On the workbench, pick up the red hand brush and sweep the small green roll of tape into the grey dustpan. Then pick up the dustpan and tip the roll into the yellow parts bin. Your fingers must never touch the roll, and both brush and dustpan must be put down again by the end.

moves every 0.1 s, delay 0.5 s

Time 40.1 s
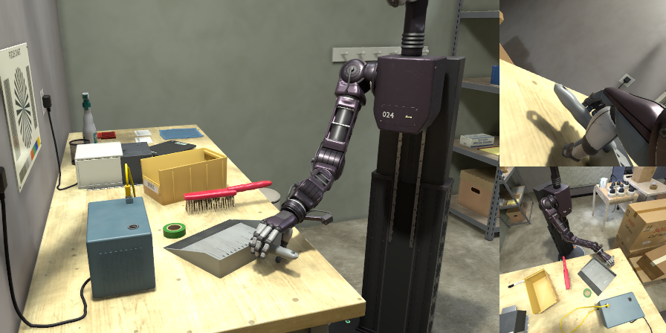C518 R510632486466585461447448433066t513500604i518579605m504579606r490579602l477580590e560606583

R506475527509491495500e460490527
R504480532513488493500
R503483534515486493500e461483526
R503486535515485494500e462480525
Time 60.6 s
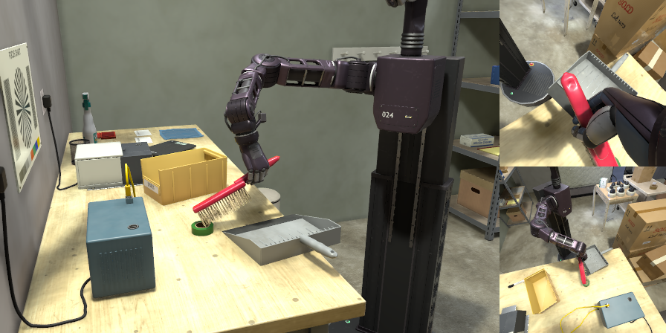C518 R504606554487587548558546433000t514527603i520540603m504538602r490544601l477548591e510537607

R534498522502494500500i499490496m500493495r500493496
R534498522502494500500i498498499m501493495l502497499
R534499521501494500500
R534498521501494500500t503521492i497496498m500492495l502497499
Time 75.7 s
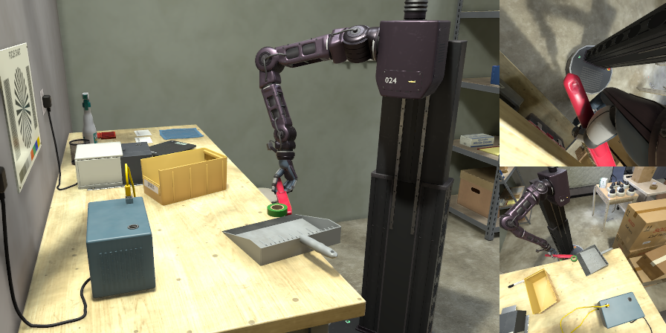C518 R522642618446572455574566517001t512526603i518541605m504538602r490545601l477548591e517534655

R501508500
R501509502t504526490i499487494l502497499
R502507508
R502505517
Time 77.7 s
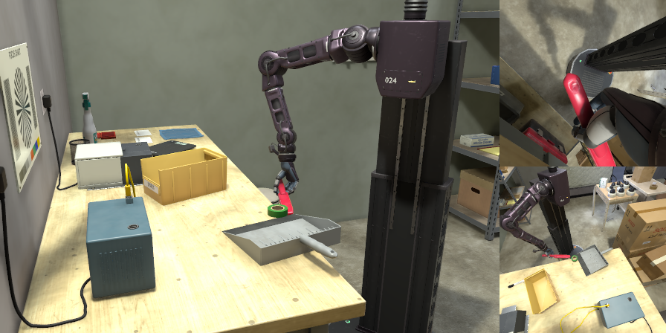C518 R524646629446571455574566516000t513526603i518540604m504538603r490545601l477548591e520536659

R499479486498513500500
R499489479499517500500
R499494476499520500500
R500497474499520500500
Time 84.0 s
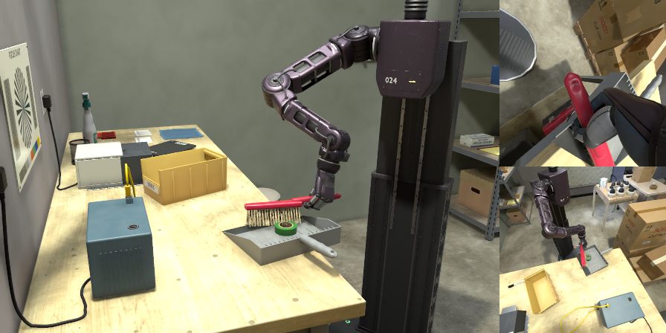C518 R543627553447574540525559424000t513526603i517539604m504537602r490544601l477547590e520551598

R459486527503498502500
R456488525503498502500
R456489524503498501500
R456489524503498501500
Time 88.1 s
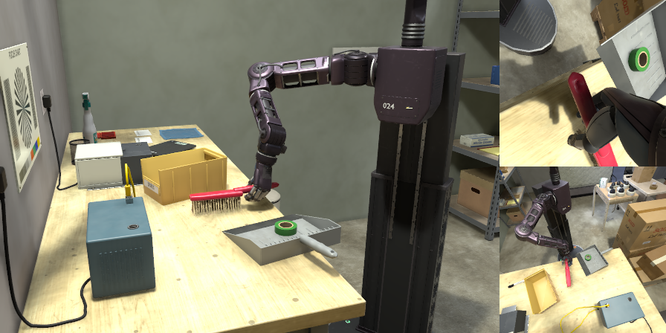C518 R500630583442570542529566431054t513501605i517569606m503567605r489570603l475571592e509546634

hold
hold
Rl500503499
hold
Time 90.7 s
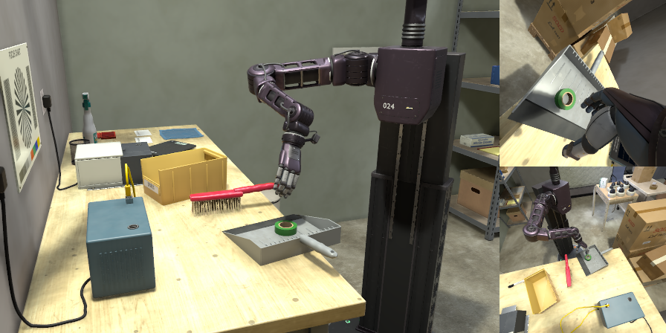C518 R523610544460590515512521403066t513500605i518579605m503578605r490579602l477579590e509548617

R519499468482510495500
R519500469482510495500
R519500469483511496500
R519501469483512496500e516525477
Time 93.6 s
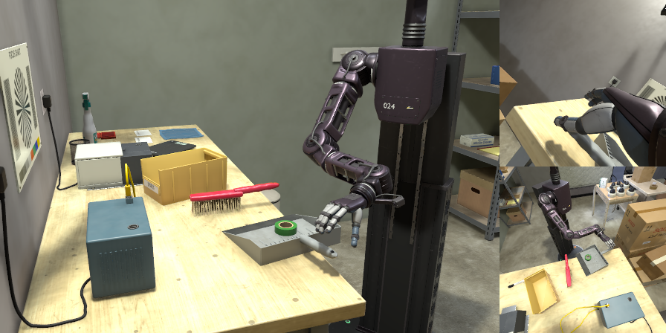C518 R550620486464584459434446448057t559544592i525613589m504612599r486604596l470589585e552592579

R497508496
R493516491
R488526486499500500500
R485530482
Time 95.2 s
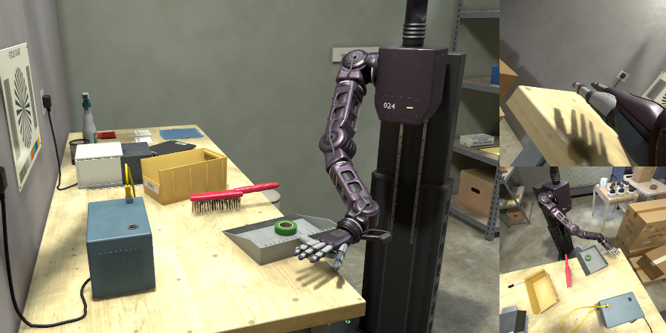C518 R541638476464583458434446448041t558574573i529623579m505632582r481624578l459603571e562588568

Rt495509492i495500500m499498503r503498502l504501499
Rt493508494m499498503r504498503l506502498
Rt494506495l506502498
Rt494505497i499502498l503502498
Rt498502499i499496504m500499501
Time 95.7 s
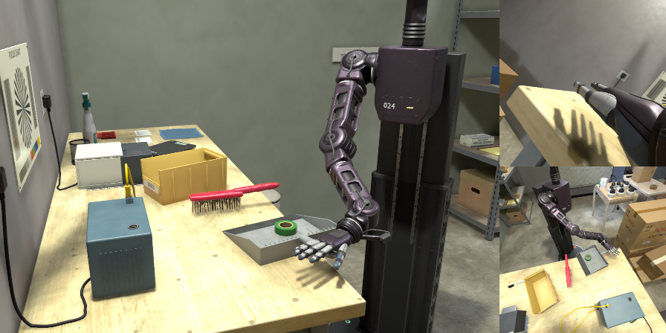C518 R541638476464584458434446448038t557576571i527622580m505632582r481624578l459603571e562588568

Rt501496505i498463519m500479515r501492508l500500499
Rt499486514i496426507m500432517r503456520l502481514
Rt490477519i495424470m501410483r506419501l509445512
Rt481475517i497455454m501432452r506423460l515431483
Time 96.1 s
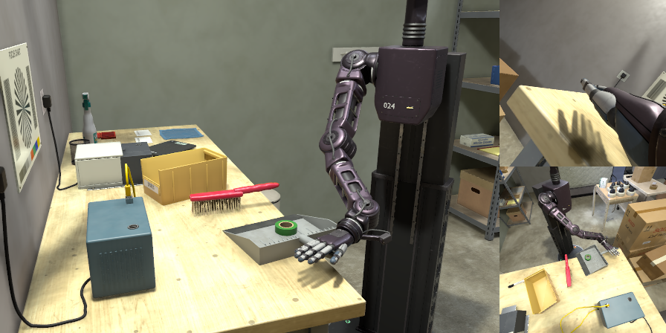C518 R541639476464584459434446448027t550586562i523621582m504629585r485622582l466603572e562588568

Rt482483509m501473454r502456452l512451462
Rt489490504i500500487m500497478r501491467l507485462
Rt496496501i500500495m500501493l502501480
Rt499497502i500501496m500501495r500502492l500503487
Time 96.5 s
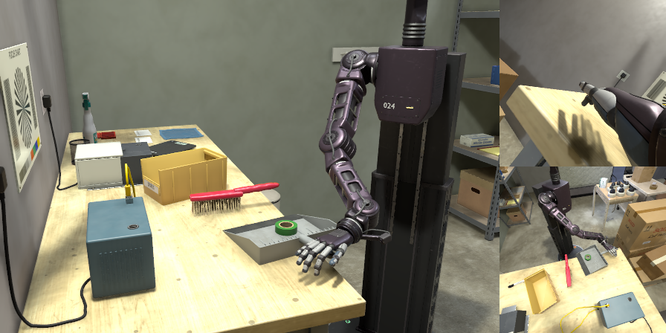C518 R541639476464584458434446448000t549578572i520562597m504581606r487593600l467592582e562588568

R501495500500500501500t500498501m500502495l500504487
R500490501501500502500t499499500m500502494r500503492l500505487
R500483502503500503500t500500499r500503492l500506487e485496502
R500477503505500504500i500500499m500502494l500506486
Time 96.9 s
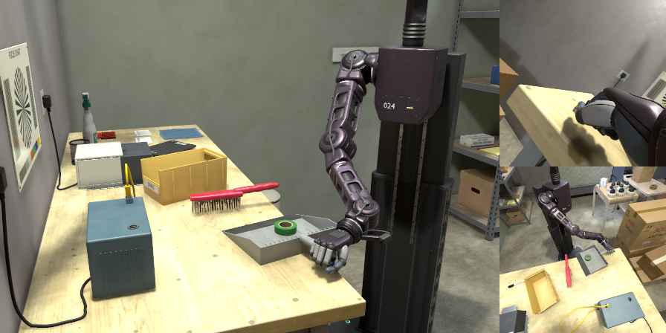C518 R541639476464584459434446448000t530557585i517535554m505532558r492530556l481530555e563588568

R500476503507499505500m499503494r499504492
R500479502507499504500r499504491
R501485501505499503500
R502492501r499505491
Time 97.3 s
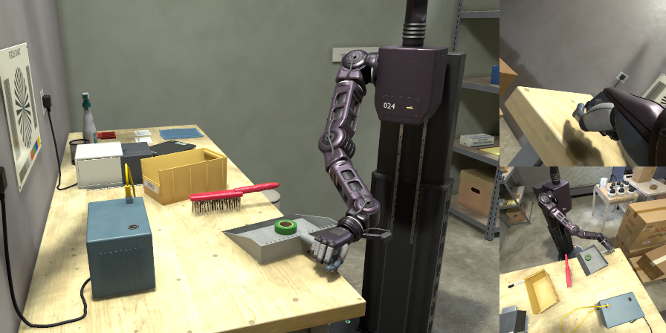C518 R540636476462583460435445447000t529555586i517536552m505533556r492530555l482529553e560587568

Ri500499500m499504494r499505490l499506485
R501499501r499506490l499506486
R501499501503500502500i500499501r499506489
Rl499507485
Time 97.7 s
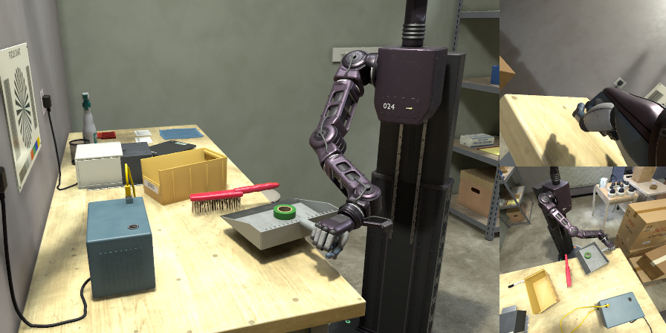C518 R540628477459584465438446443000t529555585i517536552m505533556r492530554l482529553e556586569

Rr498507489
Rm500504493
hold
R499495502r499507489l499507485
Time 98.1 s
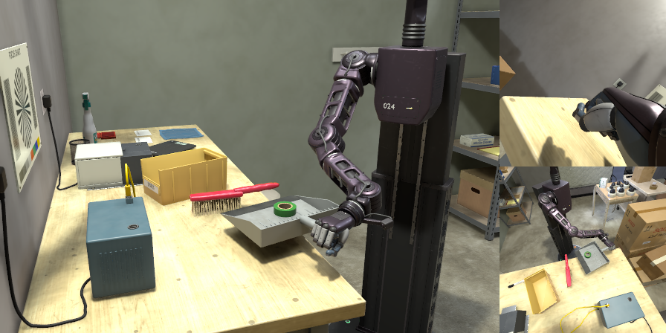C518 R540628477458584465439446443000t529555585i517535553m504533555r492529554l482528553e555585569

R493487506502499502500r499507488l499507484
R485477513501499502500
R477469520500498503500m499505493l498507484
R471465526500497503500
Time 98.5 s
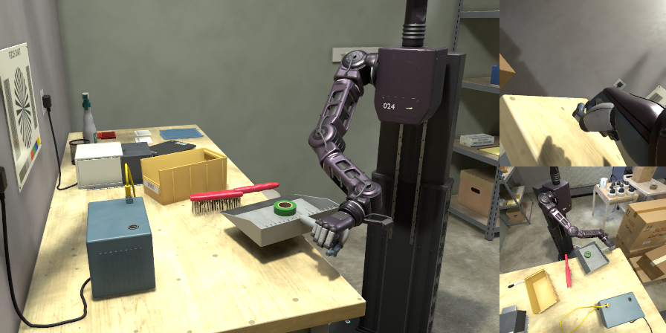C518 R540628477458584466439446442000t529555585i517535553m505533555r492529553l482528553e555585569

R468465532501497502500e456488535
R467469536502497501500m499506494r498507488e457485539
R467474539502497501500e460485543
R467480542502496501500e464485546
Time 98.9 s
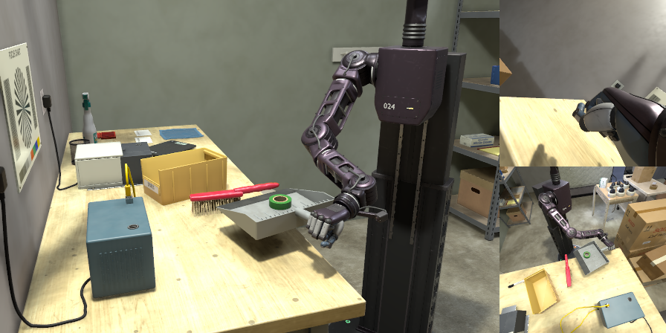C518 R534620481457583464440444442000t529555585i517535553m505532555r492529553l482527552e546584575

R468484544502496501500m499506493e469484549
R467486546502497501500i500500501l499507484e473482552
R468488546502497501500m499507493e477481552
R468491546502497501500e481479552
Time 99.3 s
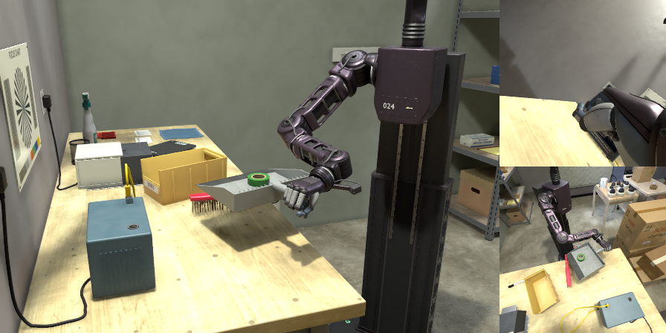C518 R522609493458582462443443440000t529555585i517535553m505533555r492529553l482527552e533581586

R470493544502497501500e486479549
R473493539501497500500e490479544
R479490532500498499500e493481537
R485480523496499497500i500500499e495481530
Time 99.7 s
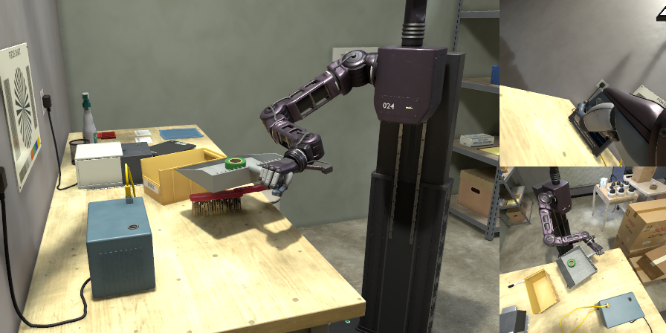C518 R509603510459582460447443438000t529555585i517535554m504533555r492529553l482527552e520575605

R488465516492500494500e496478526
R490453513489500491500e496474525
R491447512487500490500i500499500m500507493e497474525
R491446514487500489500e499475525
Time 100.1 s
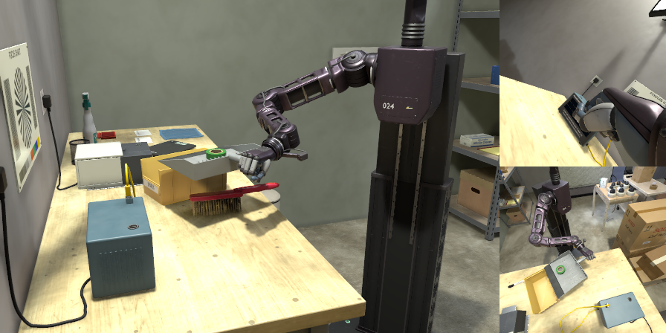C518 R497601526462582457449443436000t529555585i517535554m504533555r492529553l482527552e514568624

R489446515486500489500e501475525
R488448517487501489500e503477526
R488452517487501490500e504479523
R490460515490500491500e504482519
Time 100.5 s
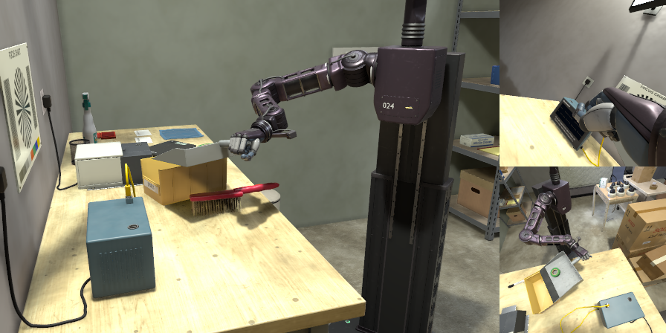C518 R492587533471579446443441443000t529555585i517536553m504533555r492529553l482527552e512560635

R493471511493500494500i500500499m499507493e503485513
R496482506496500497500
Rl499507485
R501498500
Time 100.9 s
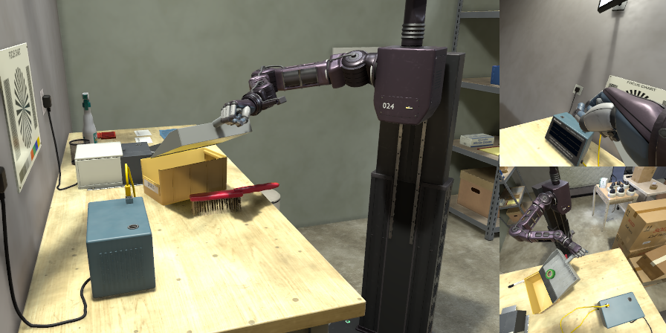C518 R487566538483570431433441456000t529555586i517535554m505533555r492529553l482527552e513550645

hold
hold
Rl498507485
hold
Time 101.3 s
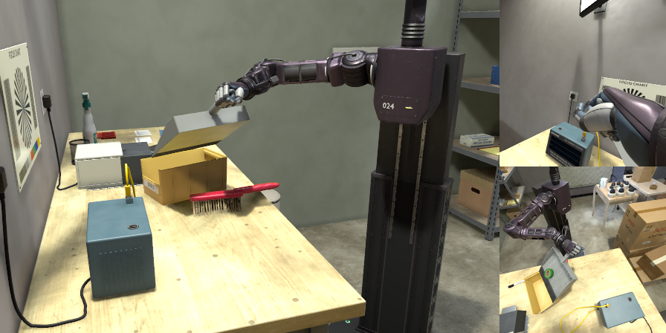C518 R484555542489563423427442463000t529555586i517535553m505533555r492529553l482527552e514545651

R503500501
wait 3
R498493505499500499500
R494486511496500497500
R487478519492500494500
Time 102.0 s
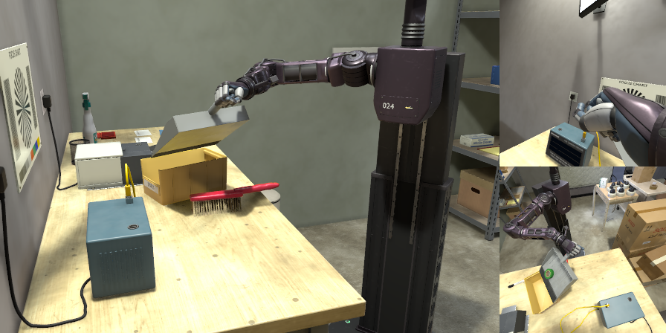C518 R484556542489563424427442463000t529555586i517535553m505533555r492529553l482527552e514545651

R483472525489500492500
R479468530487500490500
R478467532486499490500
R476469533486499489500
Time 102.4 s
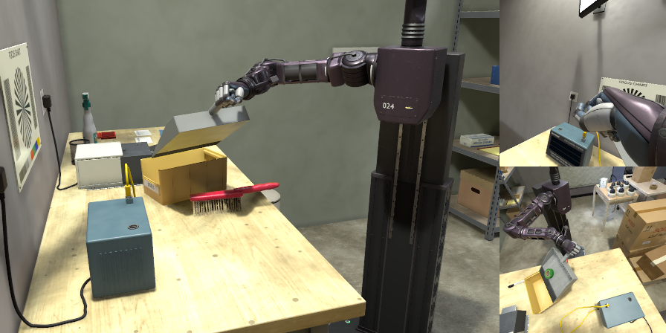C518 R483554543490562422427443464000t529555586i517535553m505533555r492529553l482527552e515543653

R475471534486499489500r498507487
R473474537486500489500i500499500
R473477538486500489500
R472481540486500488500e506497510
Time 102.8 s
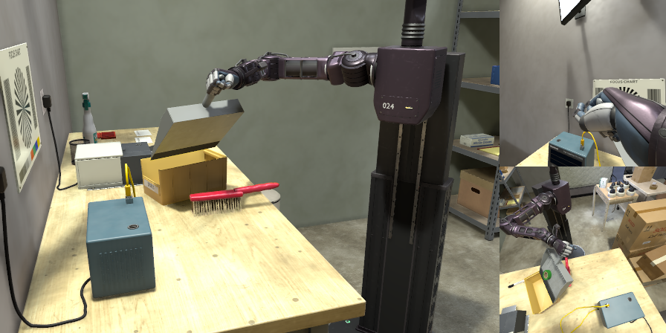C518 R477545551496551414421446472000t529555586i517535553m505533555r492529553l482527552e517539659

R471485539486499488500e504501506
R471488538487499489500
R474490534489500490500
R480493527491500492500r499507488
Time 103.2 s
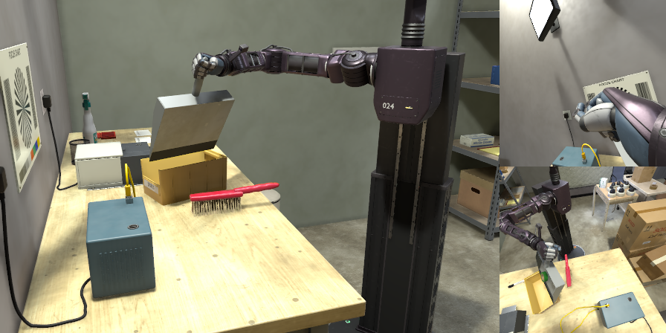C518 R466532564504532405413455481000t529555586i517535553m505533555r492529553l482527552e521534665

R487495518494500494500
R494497508i500501500
hold
R502499499500500500500
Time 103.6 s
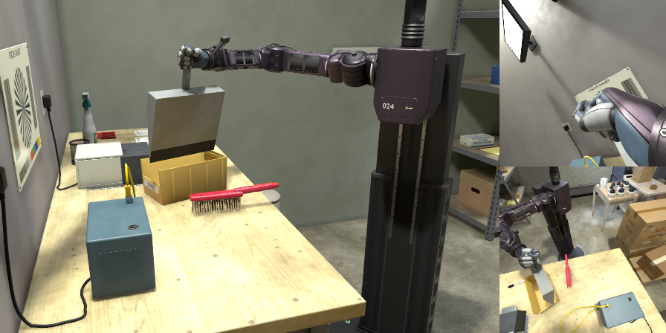C518 R454525579509511401406467488000t529555586i517535553m505533555r492529553l482527552e523533668

hold
R502499500499500500500
R502499500
hold
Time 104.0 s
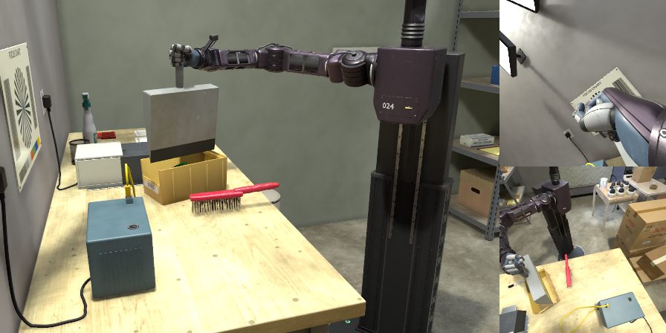C518 R447523588510501400404475490000t529555586i517535553m505533555r492529553l482527552e523533667

Ri500499499
R504499496502499502500
R508499491504496505500
R514499484506493508500
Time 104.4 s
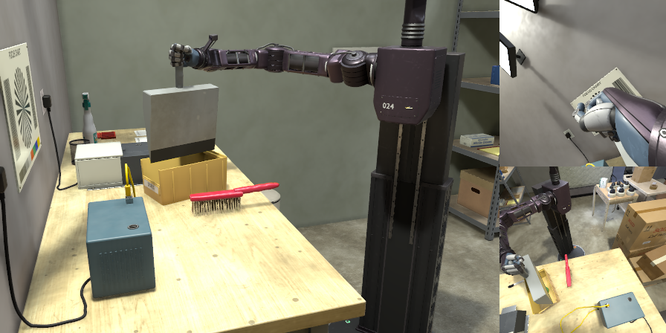C518 R447523588510500400404475490000t529555586i517536554m505533555r492529553l482527552e522533667

R518500478508490511500
R523501474509488513500
R526503473510487514500
R532507472510486513500
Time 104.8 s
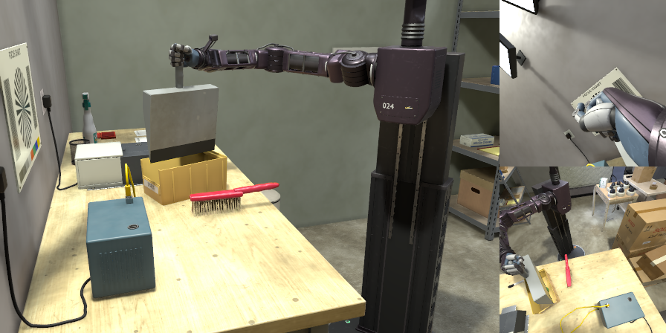C518 R448523587511501401404474489000t529555586i517535553m505533555r492529553l482527552e522533667

R538511471509486512500
R544516470509485512500
R547520471509485513500
R547524473509486514500
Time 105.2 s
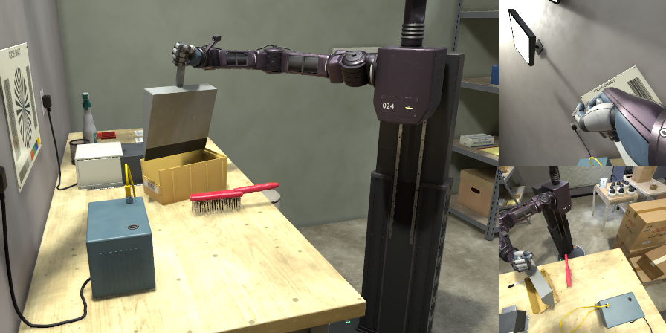C518 R454523580521511403410463476000t529555586i517535553m505533555r492529553l482527552e520535664

R546527474508487514500
R545529474508487515500i500500501
R543530475507486516500
R542532475506486516500
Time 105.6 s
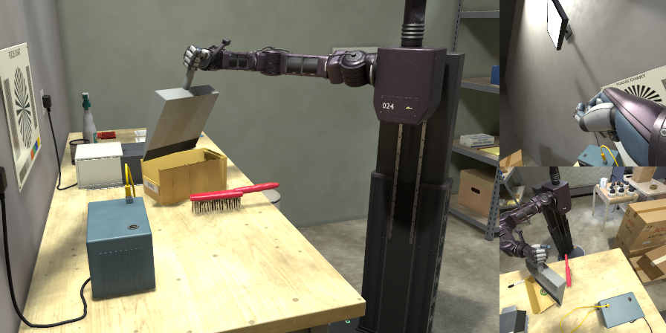C518 R468528569536528411424453455000t529555586i517535553m505533555r492529553l482527552e519536662

R541534475505487516500m499506492
R541537475505488516500
R539538477504488517500i500499499
R538540477503489516500
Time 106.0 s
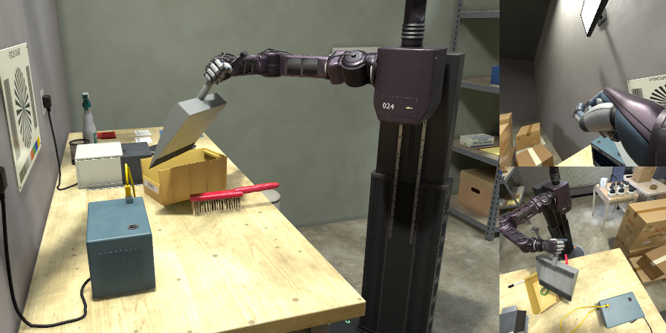C518 R488541558545546424446446435000t529555586i517535554m505533555r492529553l482527552e518539660

R535542478502489515500
R533545478502490513500
R531545479501491512500e496520479
R530547480500491512500r498507489e498523478
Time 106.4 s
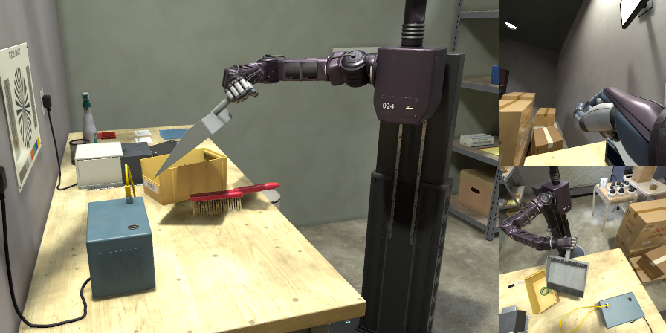C518 R504556549547560435470441425000t529555586i517535554m504533555r492529553l482527552e515544654

R529548480500492512500m499507493e500526477
R528549481499492512500e502528477
R528549481499493512500
R527549482499493512500
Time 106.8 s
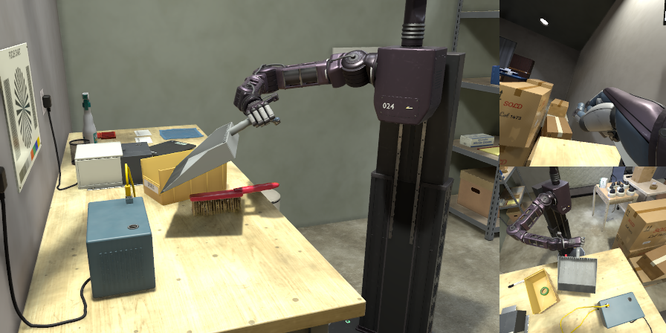C518 R518574540544569443492440421000t529555586i517535553m504533555r492529553l482527552e513553646

R526549482499493511500
R526550482499493511500
R525550482498493512500i500501500
R525550483498494512500
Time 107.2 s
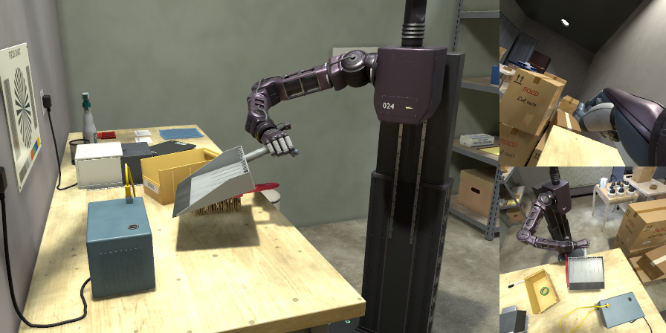C518 R527591533541574447508439421000t529555586i517535553m504533555r492529553l482527552e514561638

R524549483498494511500
R520542487499495510500m500507493
R513534492499497507500
R507527496499499505500i501499499r499507489
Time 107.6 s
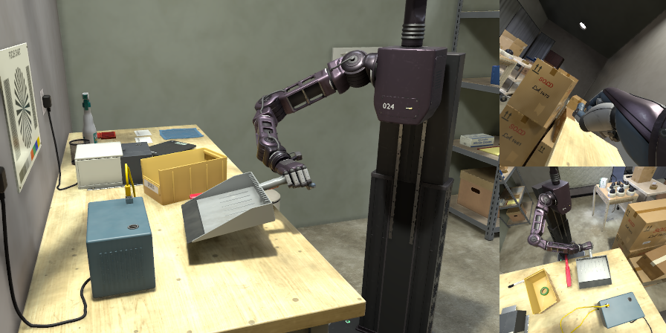C518 R537611526536578449524439424000t529555586i517535553m504533555r492529553l482527552e517574628

R503521499
R501513500
hold
hold
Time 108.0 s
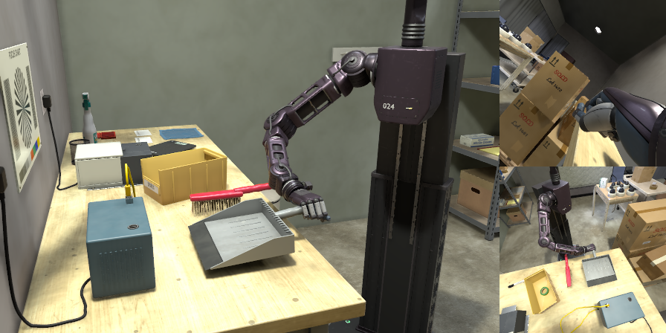C518 R546631519531581450538441429000t529555586i517536553m504533555r492529553l482527552e525586618

R501502500
Ri499499500
R502502500i499500501m500501499r500501498l501502497
Rt501501500i499498511m500499504r500500499
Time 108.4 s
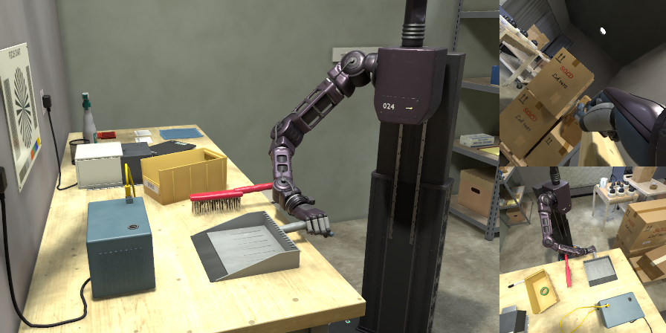C518 R548640518528581449541442430000t530555586i518535553m505533555r492529553l482527552e530591616

Rt513506499i502515538m499506530r500500514l500501500
Rt523513494i507555544m499543549r497524542l497509521
Rt524517487i512587511m501591528r491571541l485541534
Ri509572486m503590496r489594507l476569515
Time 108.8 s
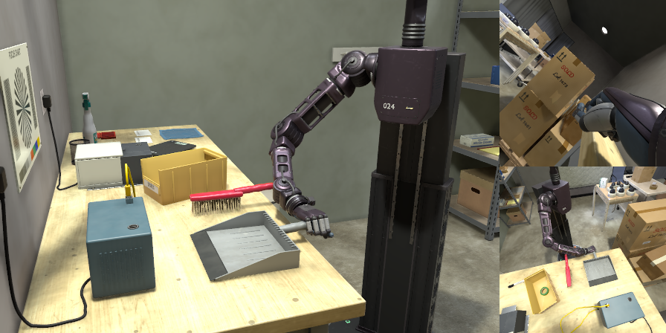C518 R548640518527582449541442430000t530555586i518535553m505533555r492529553l482527552e530591616

Rm498556476l480563494
Ri501509490m499518484l492536482
Rt500501499i501503497m499506493r499507491l500510492
Rl501505494
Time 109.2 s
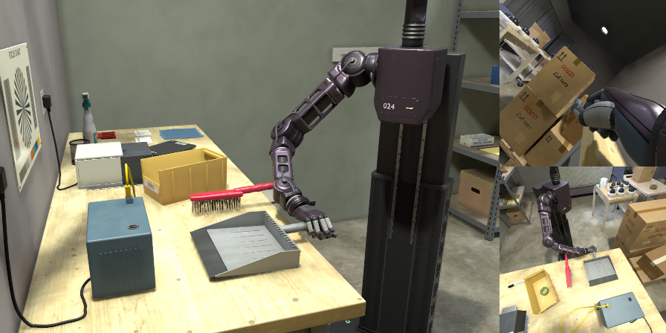C518 R548640518527582449541443429000t543560585i519550593m504540589r492530573l484529560e530591615

R501499501
R499493505
R496485510r500503496
R494477514
